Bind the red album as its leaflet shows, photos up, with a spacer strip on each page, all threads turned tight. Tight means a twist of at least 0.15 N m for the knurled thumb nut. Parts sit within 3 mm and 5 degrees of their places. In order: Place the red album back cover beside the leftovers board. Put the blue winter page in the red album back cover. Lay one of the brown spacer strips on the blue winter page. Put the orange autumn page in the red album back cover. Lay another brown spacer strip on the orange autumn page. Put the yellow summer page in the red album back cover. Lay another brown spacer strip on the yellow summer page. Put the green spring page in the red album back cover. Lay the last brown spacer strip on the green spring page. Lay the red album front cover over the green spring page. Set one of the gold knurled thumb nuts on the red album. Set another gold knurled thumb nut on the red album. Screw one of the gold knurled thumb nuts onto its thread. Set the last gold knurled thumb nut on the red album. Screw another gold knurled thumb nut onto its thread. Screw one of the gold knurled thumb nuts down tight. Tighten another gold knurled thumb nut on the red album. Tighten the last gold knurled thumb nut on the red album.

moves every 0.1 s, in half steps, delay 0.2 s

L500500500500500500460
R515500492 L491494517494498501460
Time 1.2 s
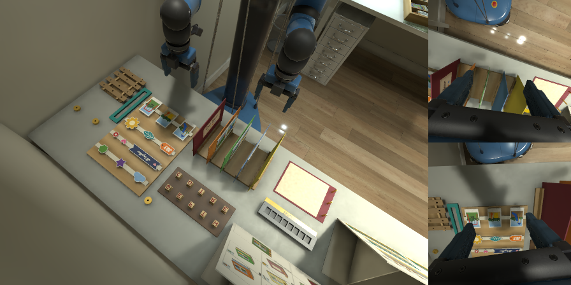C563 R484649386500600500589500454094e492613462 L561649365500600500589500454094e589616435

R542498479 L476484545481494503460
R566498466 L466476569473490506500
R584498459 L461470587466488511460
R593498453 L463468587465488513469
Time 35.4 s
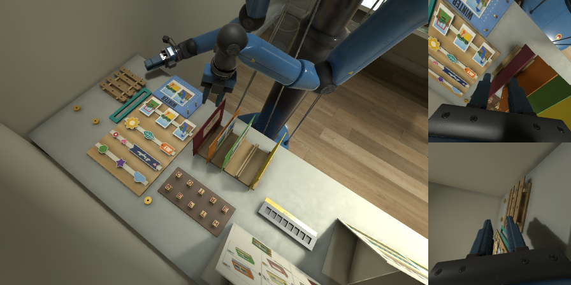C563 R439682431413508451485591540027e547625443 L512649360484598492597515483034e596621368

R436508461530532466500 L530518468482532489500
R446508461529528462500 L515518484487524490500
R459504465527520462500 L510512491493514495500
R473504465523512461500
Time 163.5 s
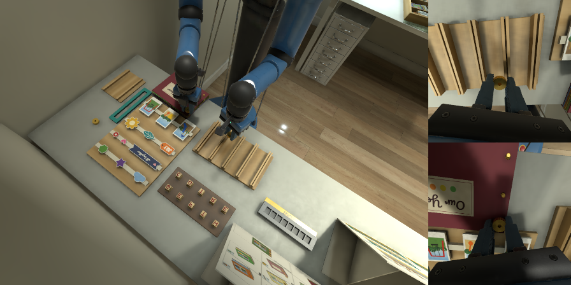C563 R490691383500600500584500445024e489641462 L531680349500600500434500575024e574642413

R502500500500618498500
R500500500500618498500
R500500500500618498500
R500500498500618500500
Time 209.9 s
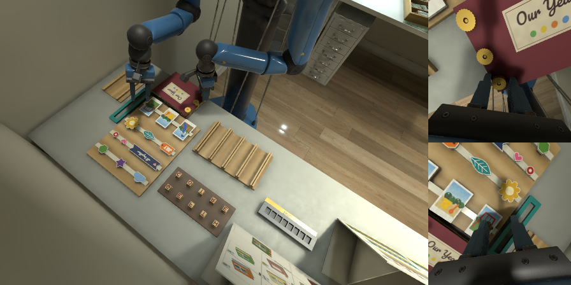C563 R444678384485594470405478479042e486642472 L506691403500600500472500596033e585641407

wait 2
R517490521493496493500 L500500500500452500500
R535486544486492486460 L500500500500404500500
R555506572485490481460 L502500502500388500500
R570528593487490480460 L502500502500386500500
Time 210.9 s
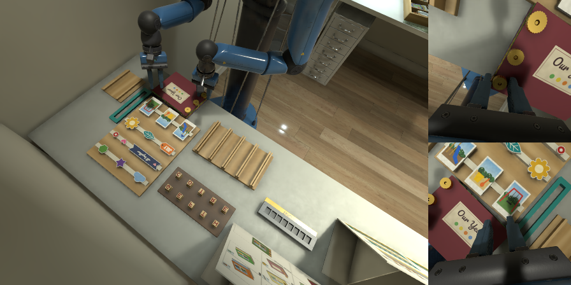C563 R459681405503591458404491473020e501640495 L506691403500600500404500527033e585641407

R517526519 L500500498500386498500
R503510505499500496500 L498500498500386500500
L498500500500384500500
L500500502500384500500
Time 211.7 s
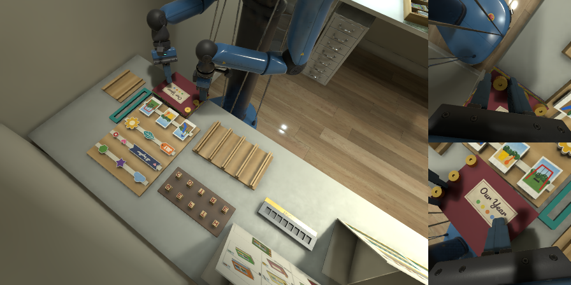C563 R468687416515586452404500470000e512635504 L506691403500600500501500400033e585641407

L500498500500386500500
L500498500500386500500
L500500500500386500500
L500500500500386500500
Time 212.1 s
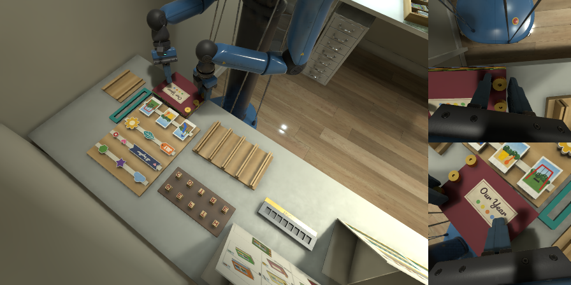C563 R468687415515586452404500470000e512635504 L506691403500600500577500437033e585641407

L500500500500384500500
L500500500500384500500
L500500500500386500500
L500500500500394500500
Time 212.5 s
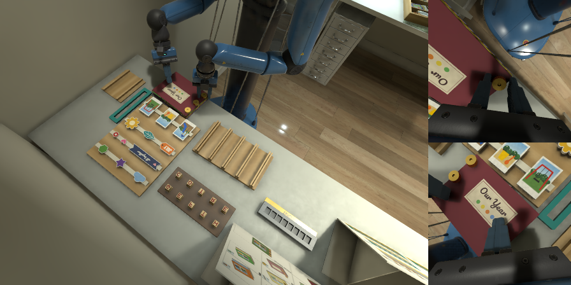C563 R468687415515586452404500470000e512635504 L506691403500600500600500508033e585641407

L500498500500434500500
L500498500500476500500
hold
hold
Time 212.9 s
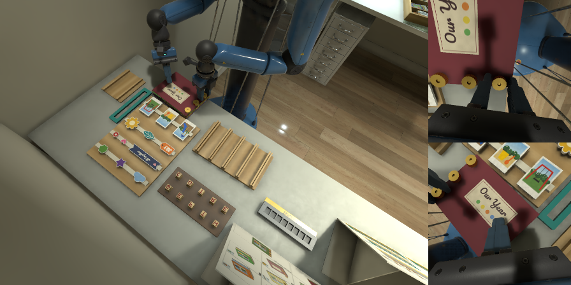C563 R468687415515586452404500470000e512635504 L506691403500600500570500572033e585641407

hold
hold
R500500502
R500502502
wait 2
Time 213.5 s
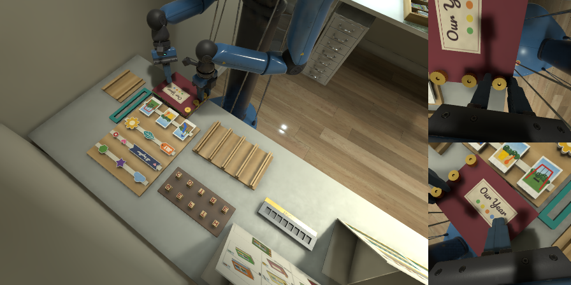C563 R468687416515586452404500470000e512635504 L506691403500600500568500573033e585641407

hold
R502506500 L500500500498500500468
R502514500500502502500
R502516500
R500514502502502500500
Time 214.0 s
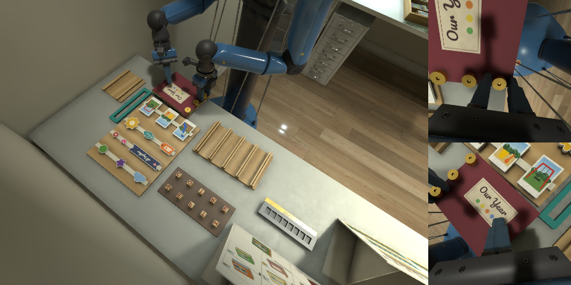C563 R468688416514586452404500471000e512635504 L506691403500600499569500573033e585641407

R500510502
hold
hold
hold
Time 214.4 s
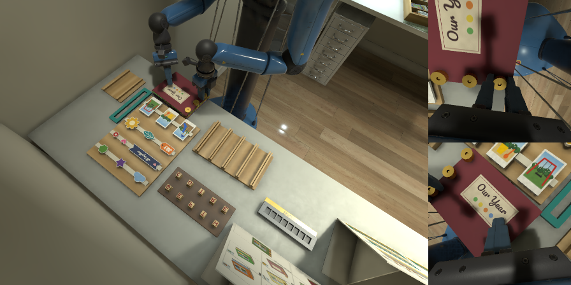C563 R468690416514587452404500472000e512635505 L506691403500600499569500573024e585641407

hold
hold
R500506500
R500508500
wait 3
L500500500500550500500
R500510500 L500500500500598500500
L500500500500614500500
R500508500 L500500500500616500500
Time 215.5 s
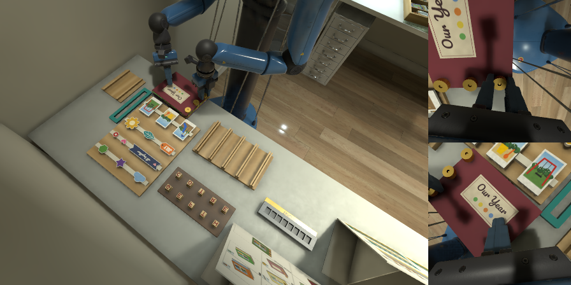C563 R468690416514587452404500472000e512635504 L506691403500600499585500553024e585641407

L500500500500618500500
L500500500500618498500
L500500500500616498500
L500500500500616498500
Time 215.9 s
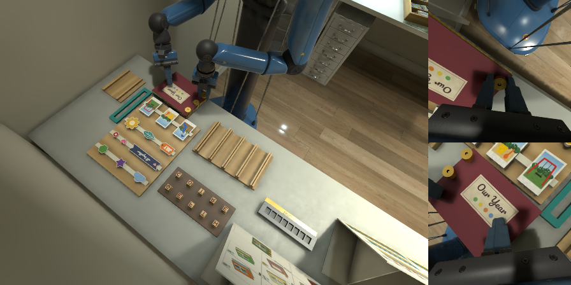C563 R468690416514587452404500472000e512635504 L506691403500600499595500468024e585641407

L500500500500618498500
L500500500500618498500
L500500500500616498500
L500500500498618500500
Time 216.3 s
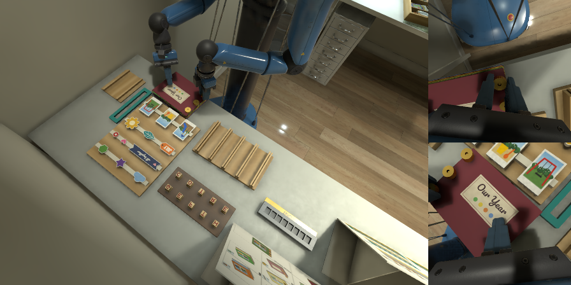C563 R468690416514587452404500472000e512635504 L506691403500600500525500403024e585641407

L500500500498618500500
L500500500500618500500
L500500500500618498500
L500500500500620498500
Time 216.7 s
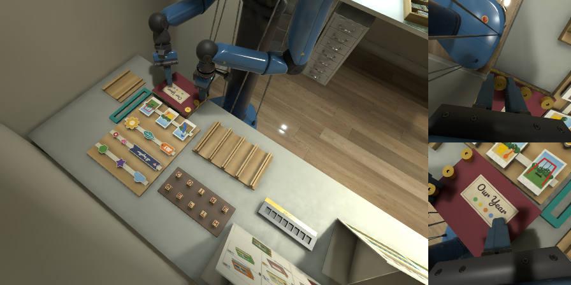C563 R468690416514587452404500472000e512635504 L506691403500600500450500413024e585641407

L500500500500620500500
L500500502500618500500
L500500502500618500500
L500500502500620500500
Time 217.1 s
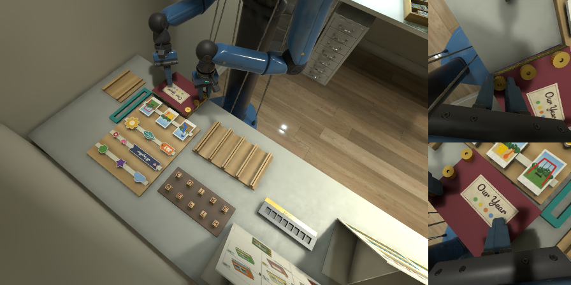C563 R468690416514587452404500472000e512635504 L506691403500600500400500494024e585641407

L500500500500622500500
L500500500500614500510
L500500500500570500508
L500500500500526500500
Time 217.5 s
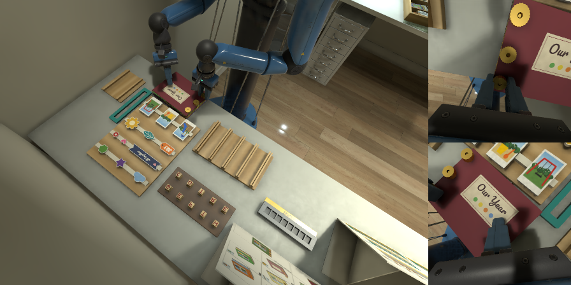C563 R468690416514587452404500472000e512635504 L506691403500600500431500573025e585641407

R500510500
hold
hold
hold
hold
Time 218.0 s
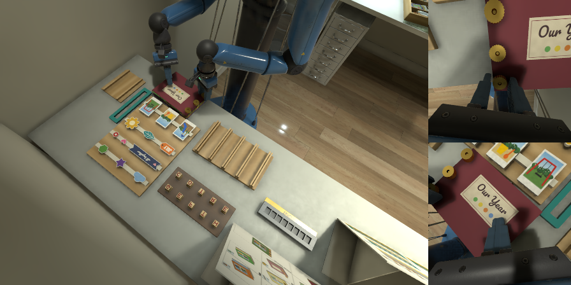C563 R468690416514587452404500472000e512635504 L506691403500600500440500580033e585641407

hold
hold
L498500498
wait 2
L498500500
hold
L498498500500494498500
L498486500500454498500
L498476500500412500500
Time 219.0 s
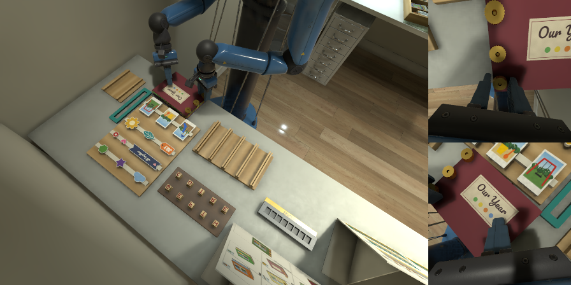C563 R468690416514587452404500472000e512635504 L506691403500600500439500580033e585641407

L498478500500394500500
L498484498500390500500
L497490495500390500500
L493496493500390500500
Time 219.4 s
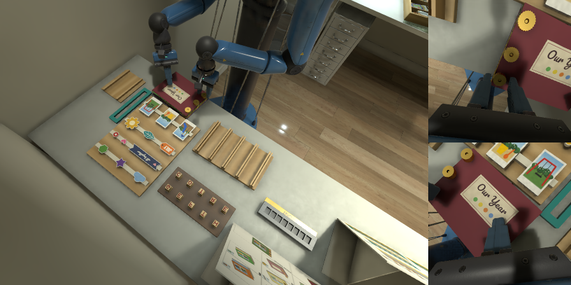C563 R468690416514587452404500472000e512635504 L506688403500600500407500537033e584641407

L489500490500390500500
L490500488500390500500
L488500488500390500500
L488500486500390500500
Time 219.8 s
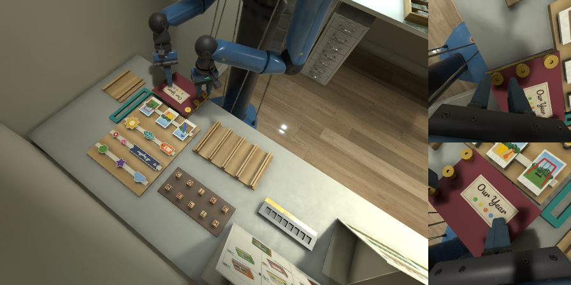C563 R468690416514587452404500472000e512635504 L505686401500600500410500456033e583641407

L487500484500390500500
L487500484500390500500
L487500484500390500500
L487500484500390500500
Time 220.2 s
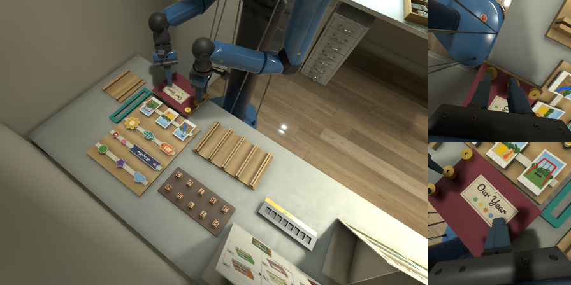C563 R468690416514587452404500472000e512635504 L502686398500600500483500401033e579641407

L486500486500390500500
L488500486500390500500
L490500488500390500500
L491500490500392500500
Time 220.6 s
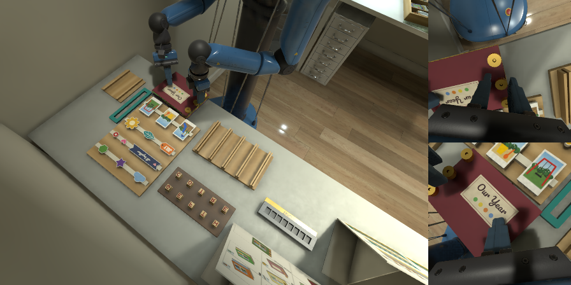C563 R468690416514587452404500472000e512635504 L499686395500600500554500416033e577642407

L493500493500390500500
L495500495500390500500
L496508497500390500500
L498518500500390502500
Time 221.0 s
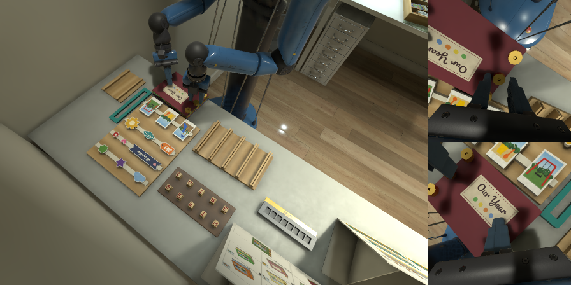C563 R468690416514587452404500472000e512635504 L498686393500600500600500494033e574642407

L500524500500390502500
L500522500500398500467
L498512500500438500500
L498504500500480500500
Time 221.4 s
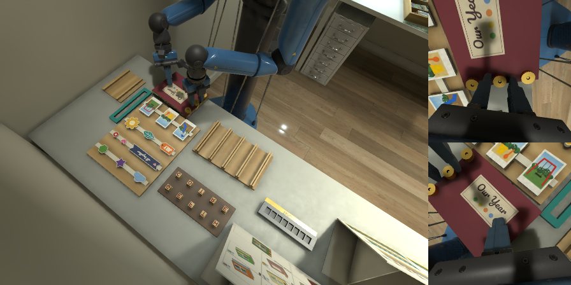C563 R468690416514587452404500472000e512635504 L498690393500600500578500562033e575642407

hold
hold
hold
hold
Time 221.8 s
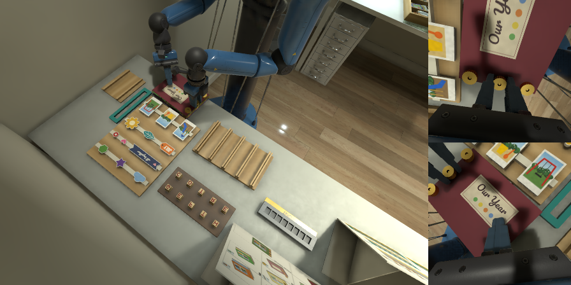C563 R468690416514587452404500472000e512635504 L497691393500600500559500581024e575642407

L500500498500550500500
L500500498500598500500
L500500498500614500500
L498500498500618500500
L498500498500618500500
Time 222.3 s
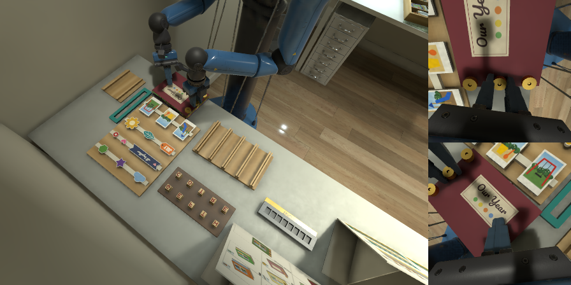C563 R468690416514587452404500472000e512635504 L497691393500600500589500546024e575642407

L498500498500618500500
L498500498500618500500
L498500498500616500500
L498500500498616500500
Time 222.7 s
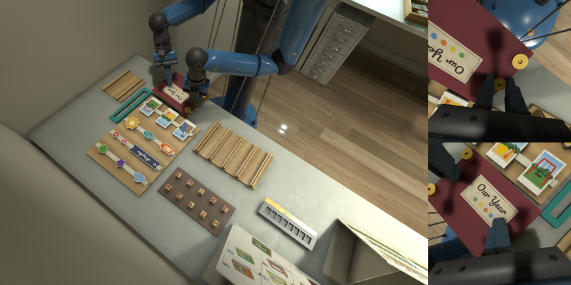C563 R468690416514587452404500472000e512635504 L498691393500600500591500459024e576642407

L498500500498616500500
L498500500500618500500
L498500500500618498500
L498500500500618500500
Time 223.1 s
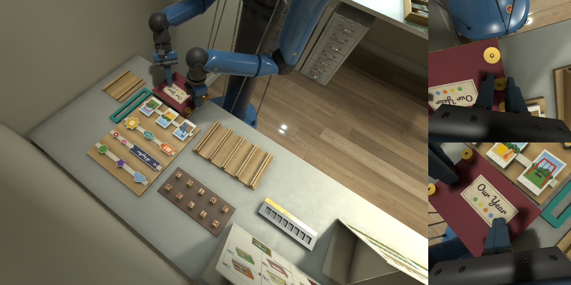C563 R468690416514587452404500472000e512635504 L498691393500600500527500404024e576642407

L498500500500618500500
L498500500500618500500
L498500500500618500500
L498500502500618500500
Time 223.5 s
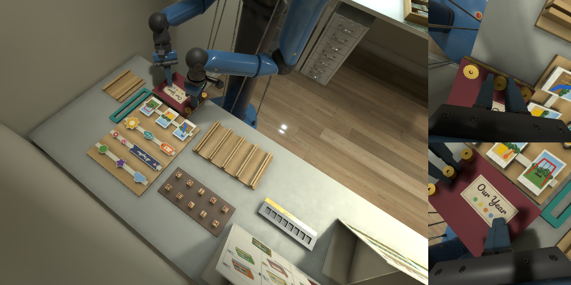C563 R468690416514587452404500472000e512635504 L498691392500600500442500418024e575642407

L498500502500620500500
L498500502500620500500
L498500500500620500500
L498500500500620500500
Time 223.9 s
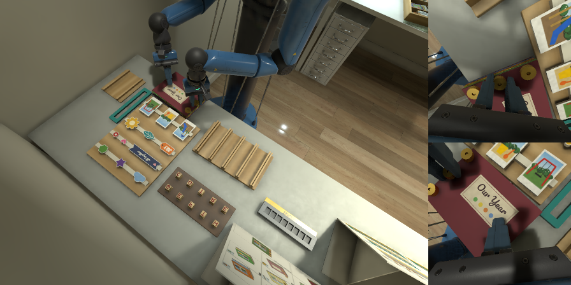C563 R468690416514587452404500472000e512635504 L498691392500600500400500493024e575642407

L498500500500612500510
L498500500500572500500
L498500500500528500500
hold
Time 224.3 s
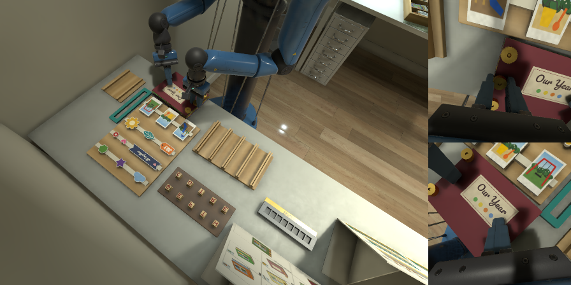C563 R468690416514587452404500472000e512635504 L498691392500600500422500563025e575642407

hold
hold
hold
L500488500500454500500
L500476500500408500500
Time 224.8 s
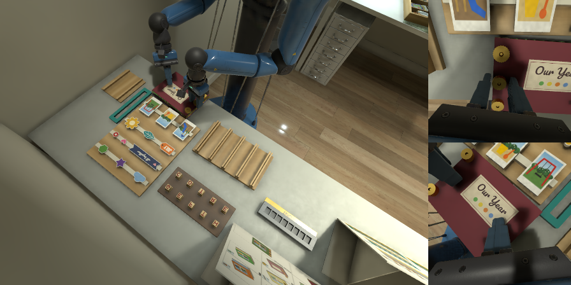C563 R468690416514587452404500472000e512635504 L497691393500600500430500572034e575642407

L498476498500392500500
L496482497500390500500
L497490495500390500500
L495498493500392500500
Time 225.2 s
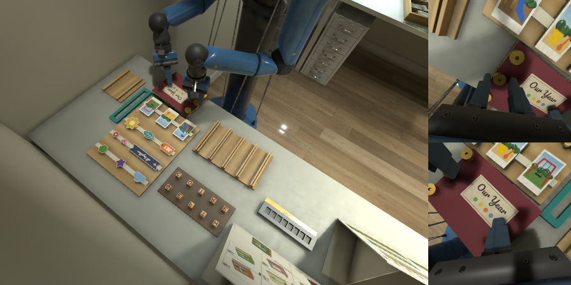C563 R468690416514587452404500472000e512635504 L497687392500600500401500515034e575642407

L491502490500392500500
L490500488500390500500
L488500486500390500500
L488500486500390500500
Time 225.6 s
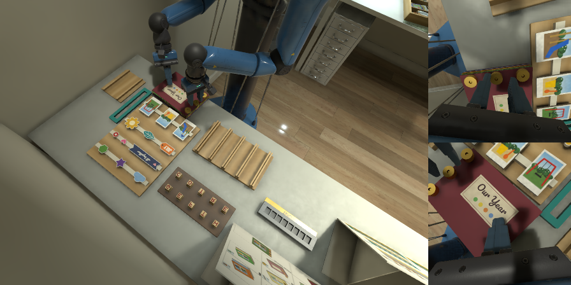C563 R468690416514587452404500472000e512635504 L496686391500600500422500437034e574642407

L487500484500390500500
L487500484500390500500
L487500484500392500500
L487500484500392500500
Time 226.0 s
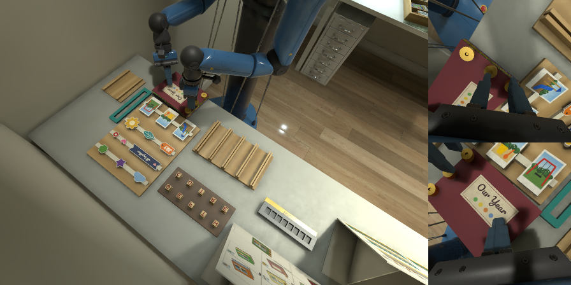C563 R468690416514587452404500472000e512635504 L493686387500600499505499400034e569642406

L488500484500390500500
L488500486500390502500
L490500488500390502500
L491500490500390500500
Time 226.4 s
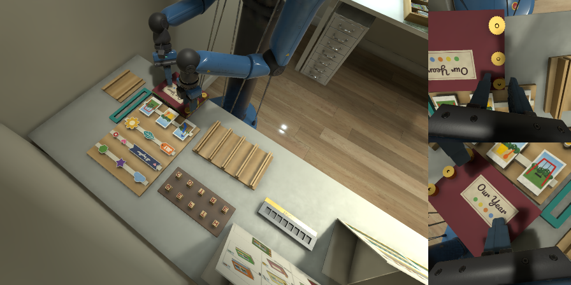C563 R468690416514587452404500472000e512635504 L491686384500600500570499429034e567642405

L493500493500392500500
L495502495500392500500
L496510497500390500500
L498518498500390502500
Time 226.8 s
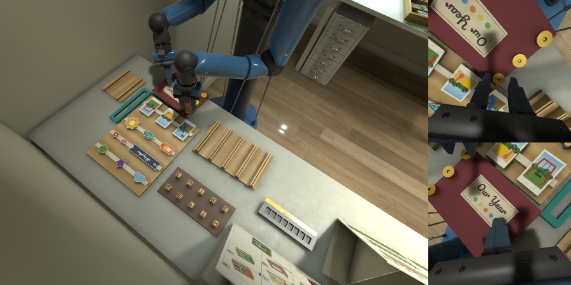C563 R468690416514587452404500472000e512635504 L490686382500600500599500514034e565642405

L500522500500390502500
L500520500500398500466
L498514500500438500500
L498504500500480500500
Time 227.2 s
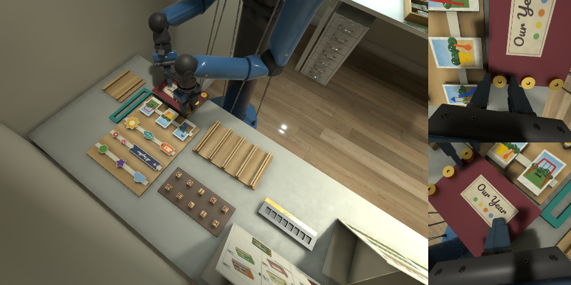C563 R468690416514587452404500472000e512635504 L490691382500600500558500582034e565642405

R502510500
hold
hold
hold
hold
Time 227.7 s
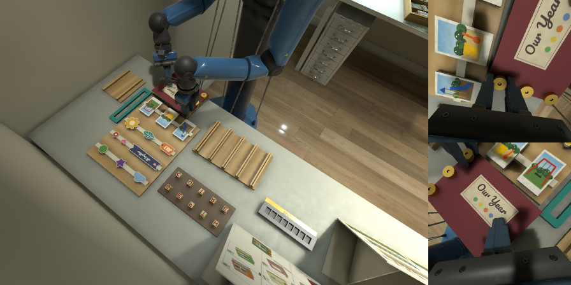C563 R468690416514587452404499472000e512635505 L489691382500600500550500587024e565642405

hold
hold
hold
L500498500
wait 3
L500498500500548500500
L500498500500598500500
L500498500500616500500
L500498500500616500500
L500498500500616500500
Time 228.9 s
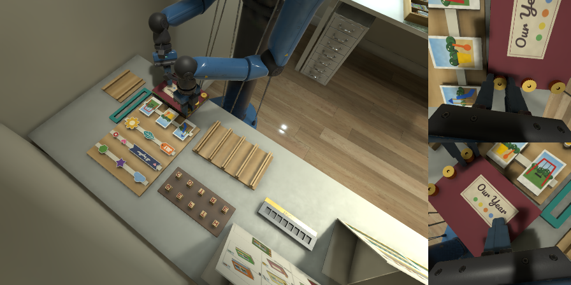C563 R468690416514587452404500472000e512635505 L489691382500600500584500554024e565642405

L500498500500618500500
L500498500500618500500
L500498500500616500500
L500498500500616500500
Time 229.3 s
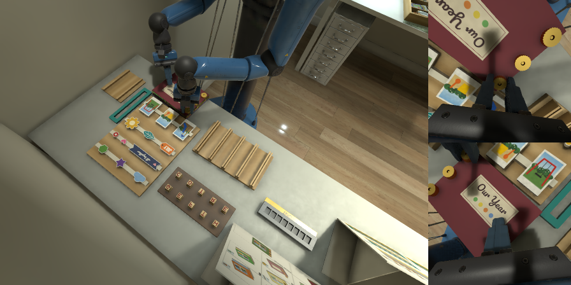C563 R468690416514587452404500472000e512635505 L489691382500600500598500480024e566642405

L502498500500616498500
L502498500500616500500
L500498498500616500500
L500498498498618500500
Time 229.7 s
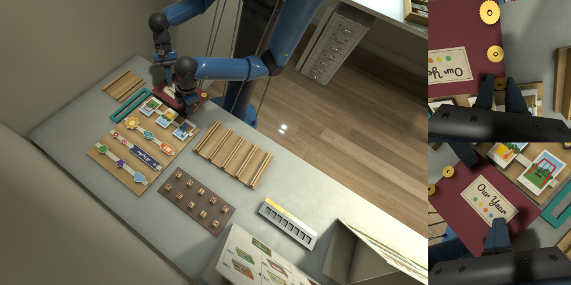C563 R468690416514587452404500472000e512635505 L489691382500600500537500407024e566642405

L500498498498618500500
L500498498498618500500
L500498498498618500500
L500498498498618500500
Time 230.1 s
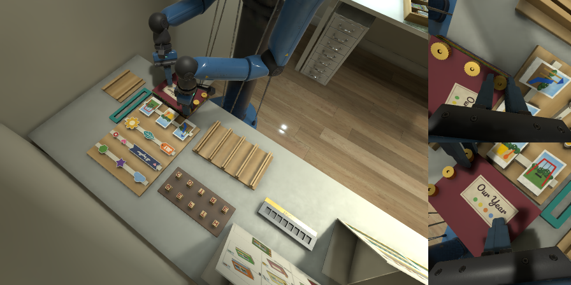C563 R468690416514587452404500472000e512635505 L490691382500600500451500413024e566642405

L500498498498618500500
L498498498498618500500
L498498500500618500500
L498498500500618500500
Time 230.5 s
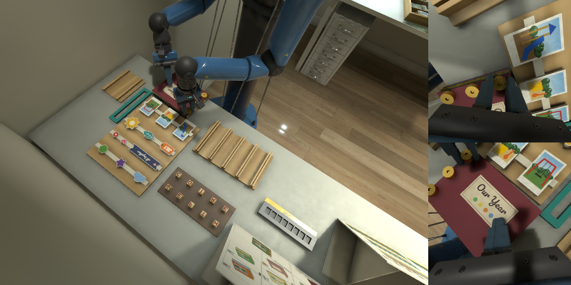C563 R468690416514587452404500472000e512635505 L490691382500600500402500482024e566642405

L500498500500612500510
L500498500500572500500
L500498500500528500500
hold
